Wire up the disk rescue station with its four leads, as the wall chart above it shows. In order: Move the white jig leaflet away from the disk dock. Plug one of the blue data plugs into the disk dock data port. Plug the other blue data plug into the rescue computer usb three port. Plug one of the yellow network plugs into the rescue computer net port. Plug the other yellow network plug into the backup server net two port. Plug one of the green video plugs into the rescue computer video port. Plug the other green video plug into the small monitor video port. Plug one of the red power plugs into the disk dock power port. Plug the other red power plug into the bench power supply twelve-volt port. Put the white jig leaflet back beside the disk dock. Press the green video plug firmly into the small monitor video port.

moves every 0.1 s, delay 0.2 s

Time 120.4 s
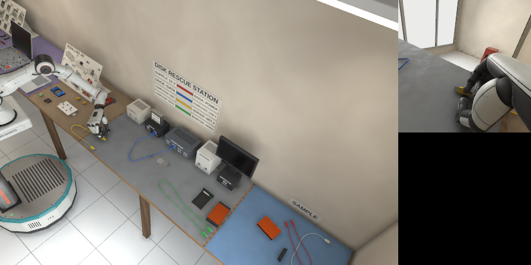C547 R377887578534585459466471411002t524549654i525584657m509561606r486557594l470556584e301766606

R496500492500505500500
R497501492500505500500
R496500492500506500500
R494499492500506500500
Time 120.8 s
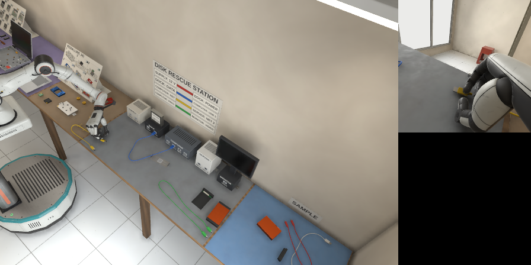C547 R376887574532584457460471413002t524549654i525584657m509561606r486557594l470556584e302767604

R494499492500505500500
R495499493500505500500
R495499494500505500500
R495500494501504499500
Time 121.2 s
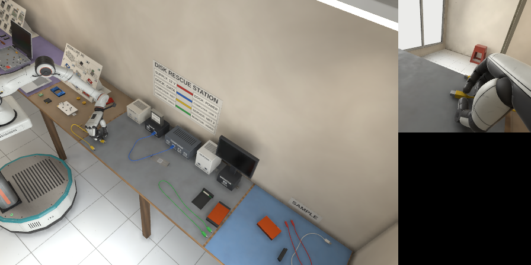C547 R374887571528584454453471417002t524549654i525584657m509561606r486557594l470556584e304768603

R496501494505503497500
R497501495510502493500
R497501496514502491500
R497501497515501491500
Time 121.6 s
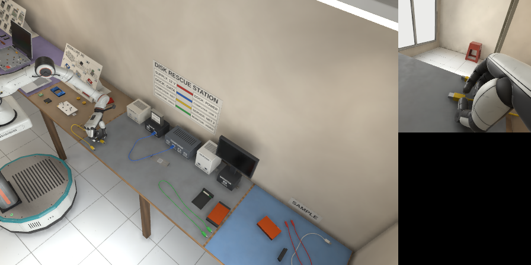C547 R373888568529586458447477418002t524549654i525584657m509561606r486557594l470556584e303764600

R497502498511500493500
R498502500506500496500
hold
R499499500
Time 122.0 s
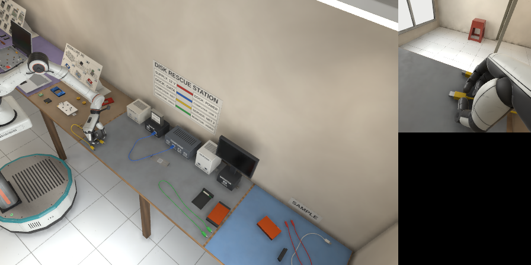C547 R372890568539588473445499417002t524549654i525584657m509561606r486557594l470556584e300756595

hold
hold
hold
Rt500502500i500497500
